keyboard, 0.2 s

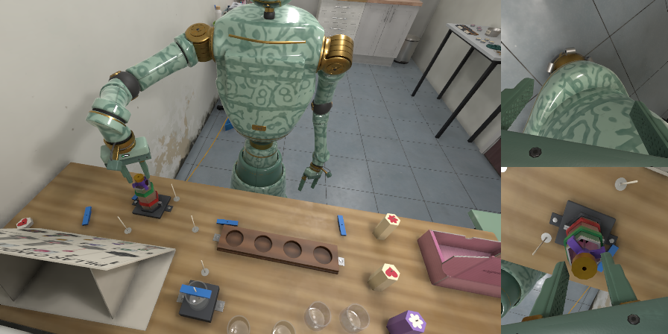R -321 526 456, 0 100 0, -92 0 -39, 38. L 355 1049 843, -25 90 -35, -78 -40 -48, 110. Base. Camera 1522, 2 72 69, 100 -3 0

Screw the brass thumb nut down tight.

R> w1 q9
